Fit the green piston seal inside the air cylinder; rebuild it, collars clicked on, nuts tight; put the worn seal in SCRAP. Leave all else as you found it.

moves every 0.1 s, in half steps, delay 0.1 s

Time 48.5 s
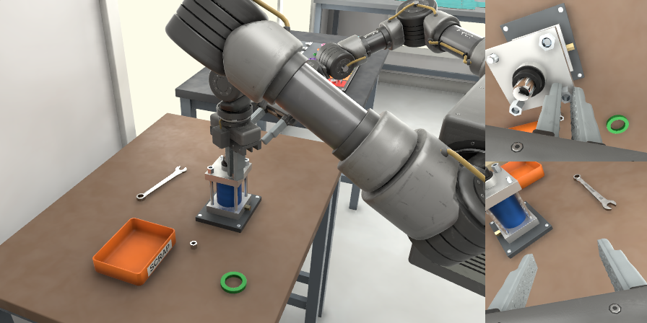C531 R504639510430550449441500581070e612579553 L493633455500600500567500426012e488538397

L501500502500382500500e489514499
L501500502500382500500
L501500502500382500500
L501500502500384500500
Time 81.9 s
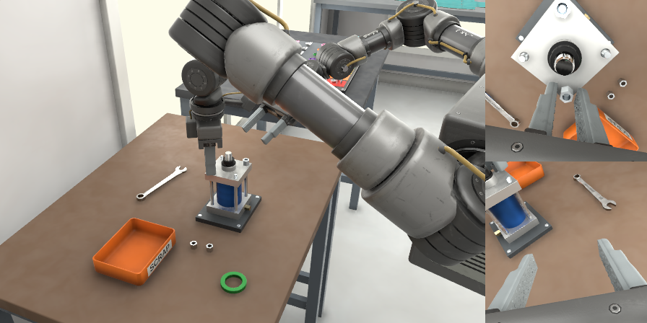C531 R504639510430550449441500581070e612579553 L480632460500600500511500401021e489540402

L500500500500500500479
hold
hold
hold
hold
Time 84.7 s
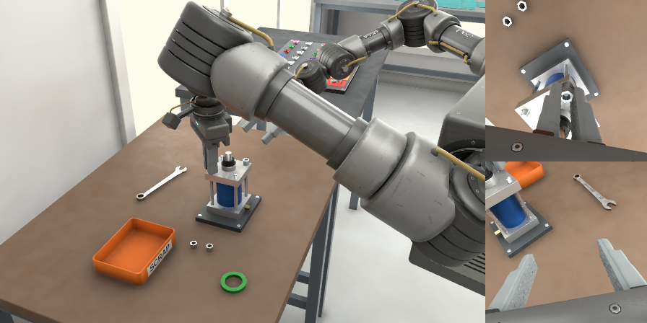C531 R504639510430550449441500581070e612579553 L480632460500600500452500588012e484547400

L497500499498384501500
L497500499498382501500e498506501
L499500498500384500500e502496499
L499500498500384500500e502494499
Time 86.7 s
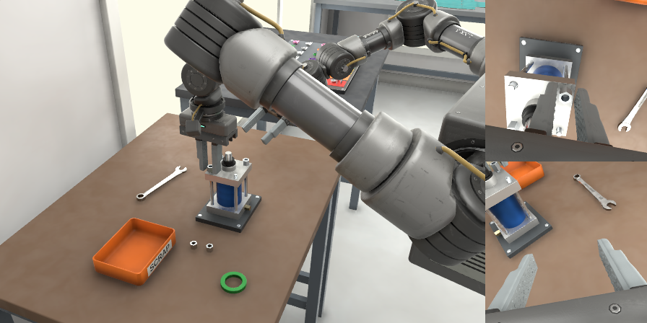C531 R504639510430550449441500581070e612579553 L479632460500600500418500557021e487542401

L502498499501622502500e501498497
L500500500500620500500e497504497
L498500501500620500500
L500500500500620500500e500500500
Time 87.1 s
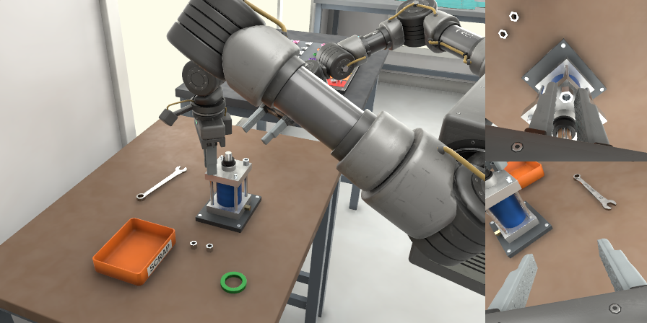C531 R504639510430550449441500581070e612579553 L480632460500600500489500599021e488541401

L502500499500622500500
L499500498500622500500e495506498
L498500501500622500500
L499502498500622500500e497504499
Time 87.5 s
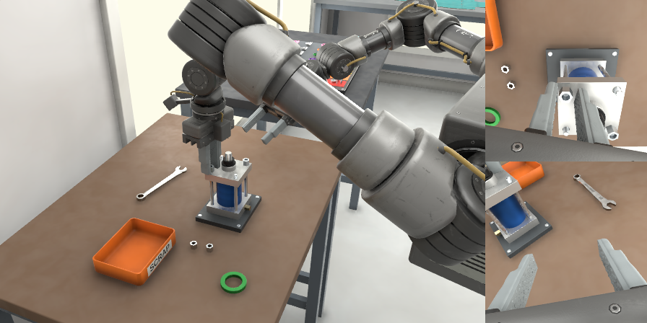C531 R504639510430550449441500581070e612579553 L480632460500600500568500574021e488540402

L502500499500622500500
L502500499500622500500e497504499
L500498500500616500500
L498500501500602500500e495506498
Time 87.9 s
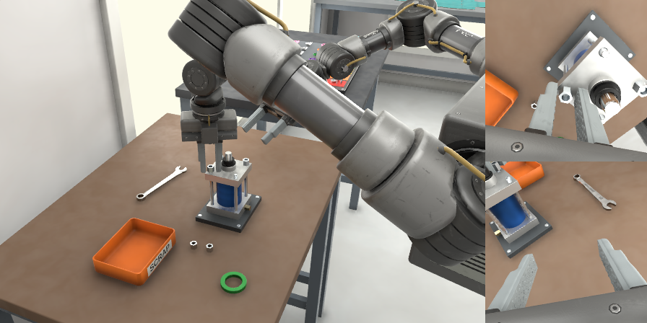C531 R504639510430550449441500581070e612579553 L480632460500600500600500497021e488540402

L500498500500564500500
L500500500500526500500
hold
hold
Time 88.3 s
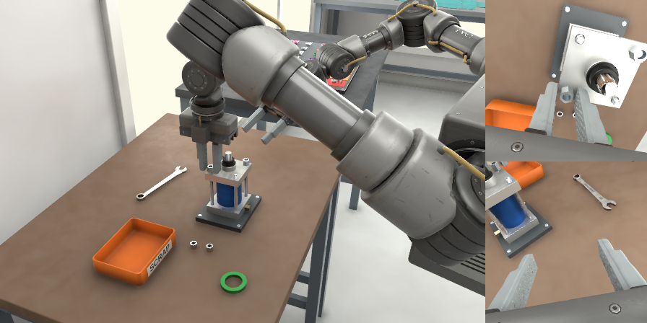C531 R504639510430550449441500581070e612579553 L479632460500600500591500460021e488541401

hold
L500500500500500500479
hold
hold
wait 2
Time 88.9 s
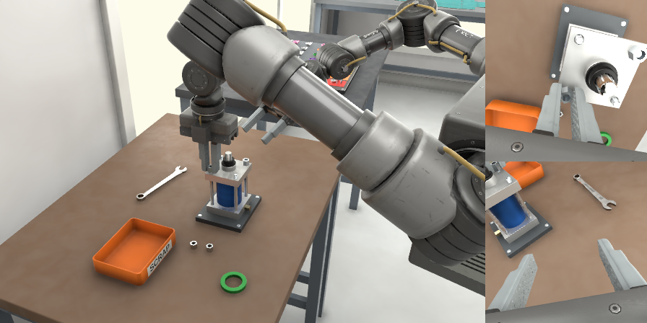C531 R504639510430550449441500581070e612579553 L480632460500600500591500460012e488541402

hold
hold
hold
L500500500500462500500
L500500500500424500500
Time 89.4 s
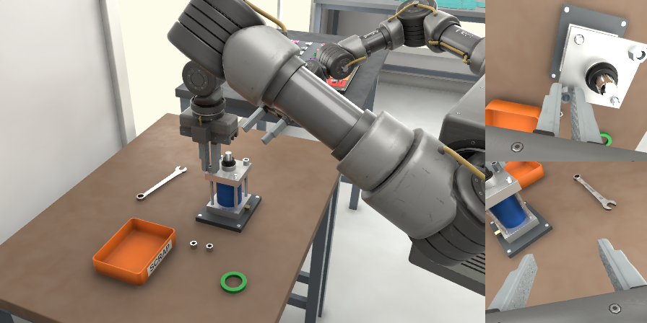C531 R504639510430550449441500581070e612579553 L480632460500600500592500461012e488541402

L500500500500398500500
L500500500500388500500
L500500500500380500500
L500500500500380500500e492512496
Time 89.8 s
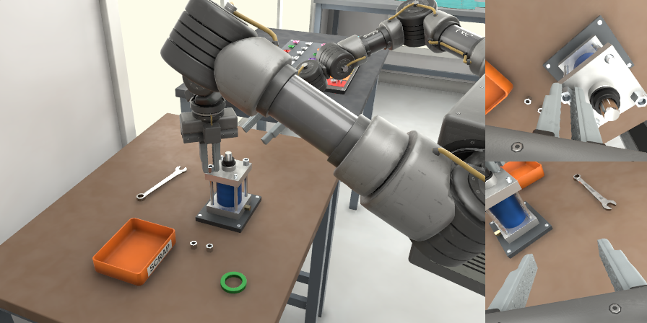C531 R504639510430550449441500581070e612579553 L480632460500600500594500533012e485545401

L500500500500380500500e497502497
L500498500500380500500e501496497
L500498500500380500500e499500498
L500498500500378500500e499502498
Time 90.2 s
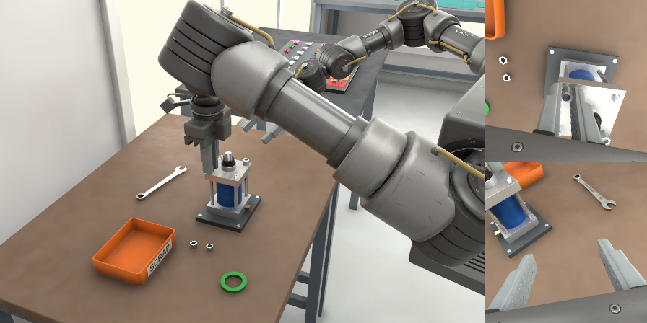C531 R504639510430550449441500581070e612579553 L480632460500600500537500593012e484546401

L500498500500378500500e499498498
L500498500501380502500e500498500
L500498500501380502500e502496499
L500496500500378500500e502498499
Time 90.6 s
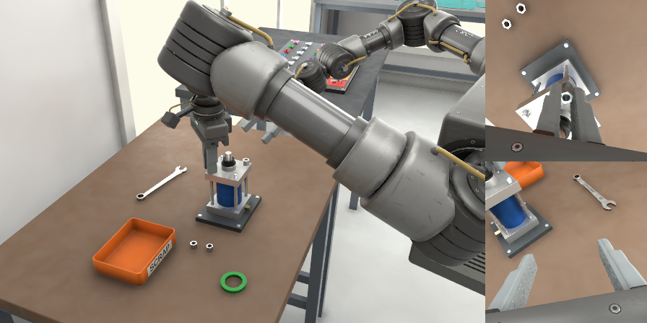C531 R504638510430550449441500581070e612579553 L480632460500600500464500593012e484546401

L500496500500378500500e502496499
L500496500500378500500e500498500
L500494500500380500500e502496499
L500494500500380500500e502498499
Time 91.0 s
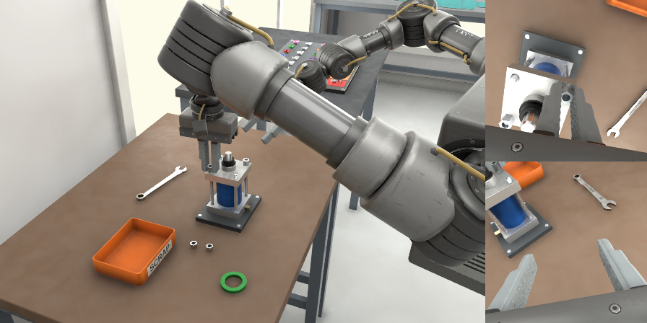C531 R504639510430550449441500581070e612579553 L480632460500600500403500524012e484546401

L500492500500386500500e504492499
L500492500500398500500e502496499
L502496499500436500500
L502502499500476500500
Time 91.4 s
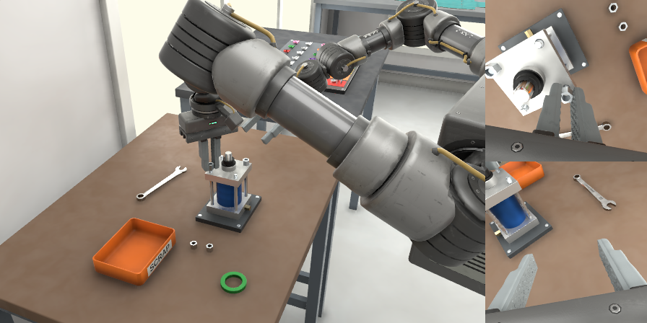C531 R504639510430550449441500581070e612579553 L480631460500600500413500451012e485545400

hold
hold
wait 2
L500476494500518500500
L503454484500540500500
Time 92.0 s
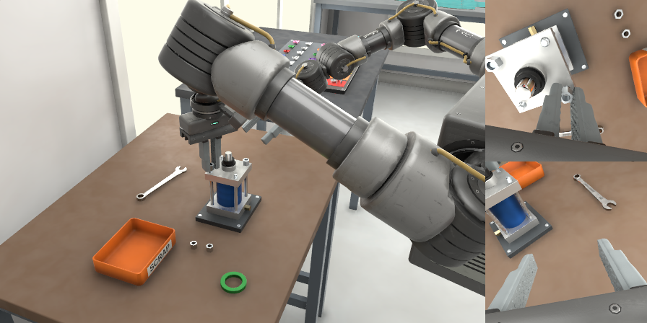C531 R504639510430550449441500581070e612579553 L480631460500600500415500447012e484546400

L511450458500570500500
L519466432500592500500
L519492415500606500500e490468421
L519518413500610500500e486482424
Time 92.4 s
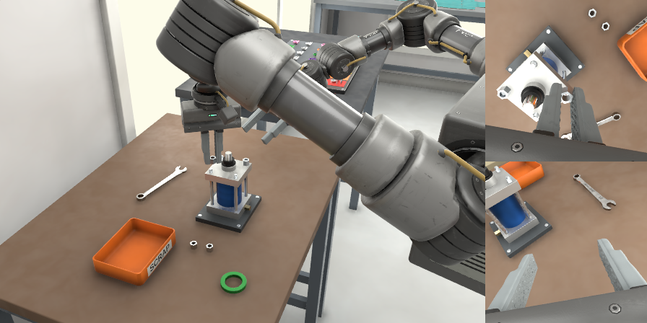C531 R504639511430550449441500581070e612579553 L482623453500600500401500489012e485539392

L519544421498610501500e483502438
L519562432498610501500e479518452
L515574444497610499500e476528468
L510582454499610498500e472542480
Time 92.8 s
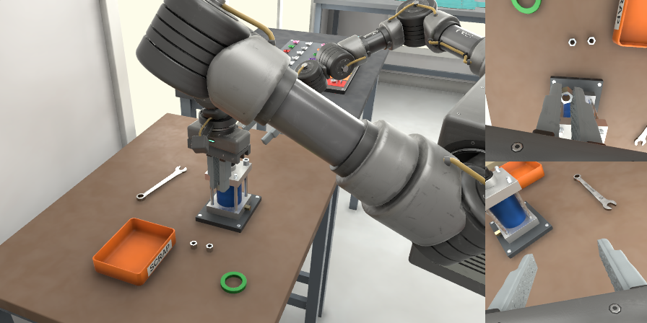C531 R504639510430550449441500581070e612579553 L485628438499600500416499553012e482538379

L508588468500610500500e465564491
L507590477500608500500e468568500
L504586486500600500500e476560510
L502576493500584500500e478564510
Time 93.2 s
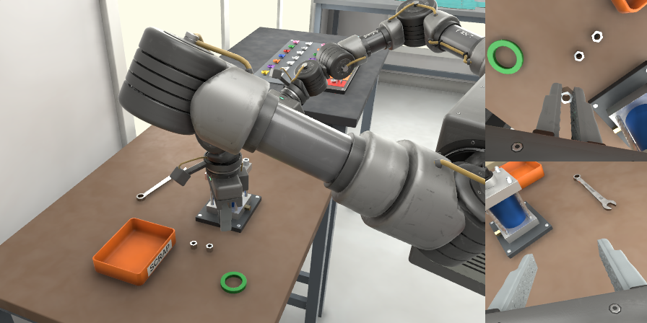C531 R504639510430550449441500581070e612579553 L488646430500600500478500597012e475549377

L502560499500552500500e479560507
L502546499e488542508
L500524500
L500508500
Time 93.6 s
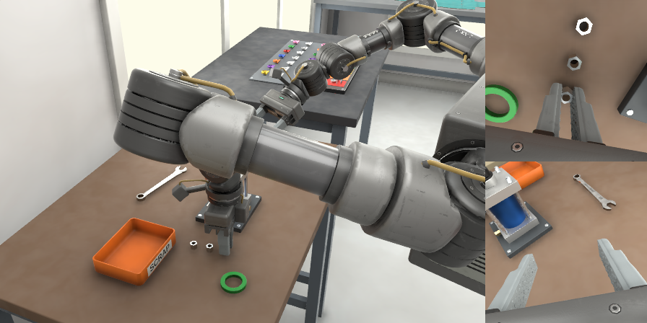C531 R504639510430550449441500581070e612579553 L488661428500600500527500596012e472560379

hold
hold
hold
L500502500500500500510
L500502500500500500509
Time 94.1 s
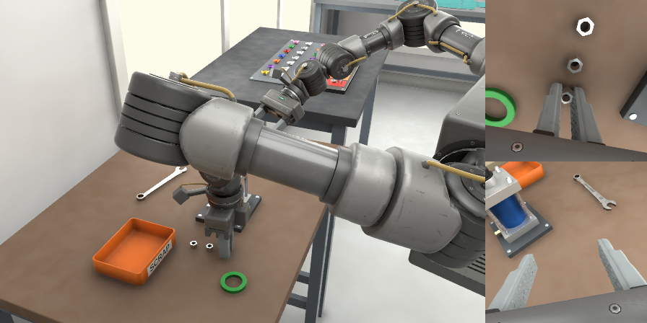C531 R504639510430550449441500581070e612579553 L488662428500600500527500596012e472561379

hold
hold
hold
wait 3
L500474500500516500500
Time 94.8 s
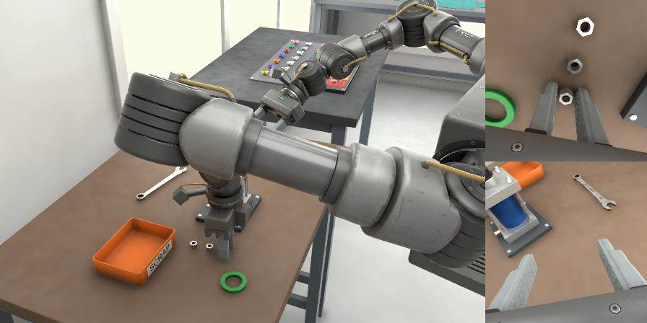C531 R504639510430550449441500581070e612579553 L488662428500600500527500596021e472561379

L501448502500538500500
L501428510503572501500
L505424515500598500500
L509424525500612500500e527438510
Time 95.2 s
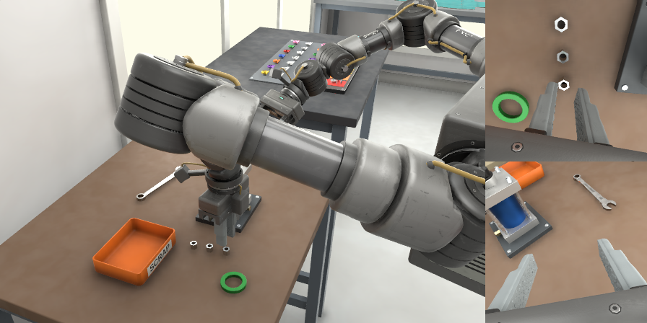C531 R504639510430550449441500581070e612579553 L488652430500600501559500581021e473555377

L509428531500616500500e532438519
L511430538500616500500
L512434542500616500500
L514438548500616500500
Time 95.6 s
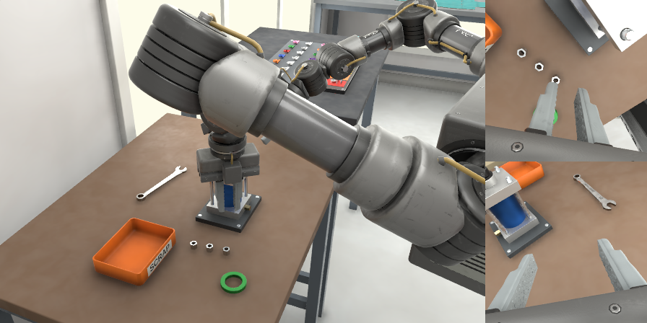C531 R504639510430550449441500581070e612579553 L490637436500600500599500513021e479543380

L514442552500616500500e540454541
L516448558500614500500e544454548
L518454564500616500500e546460554
L519464567500616500500e546470558
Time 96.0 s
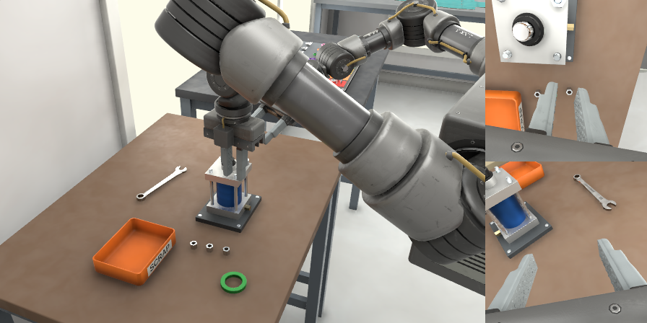C531 R504639510430550449441500581070e612579553 L493627446500600500583500445021e487533388

L519476572500616500500e547478562
L519494574500618500500e547488568
L520512569500614500500
L516530552500596500500
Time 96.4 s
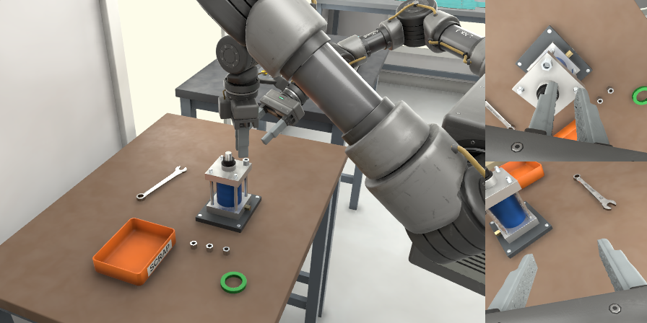C531 R504639510430550449441500581070e612579553 L496622460500600500516500401021e497528401

L509546531500576500500
L502550512500544500500
L499546503502518499500
L499528498
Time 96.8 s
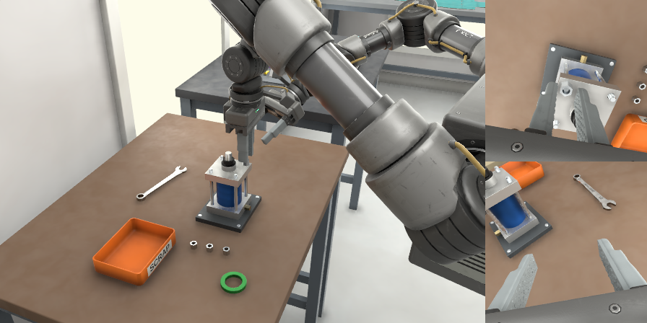C531 R504639510430550449441500581070e612579553 L499631468500600499461499408021e500532410

hold
hold
hold
hold
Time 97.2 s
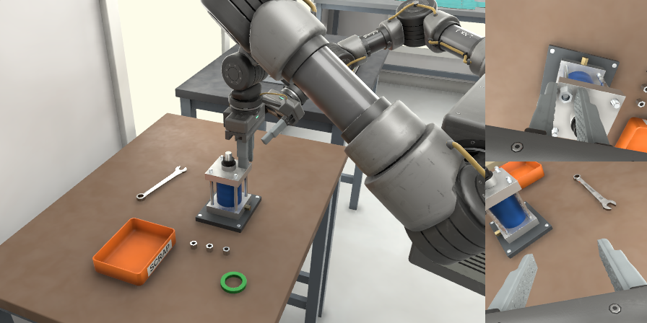C531 R504639510430550449441500581070e612579553 L499633468500600500461500408021e499534411

L500500500500500500479
hold
hold
hold
hold
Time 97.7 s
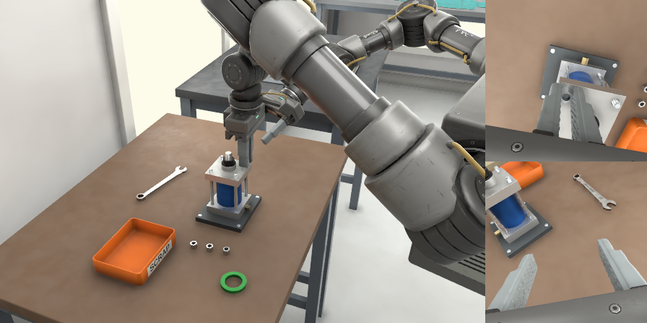C531 R504639510430550449441500581070e612579553 L499633468500600500461500408012e498534411

hold
L502500499500462500500
L502500499500424500500
L502500499500396500500
L502500499500382500500
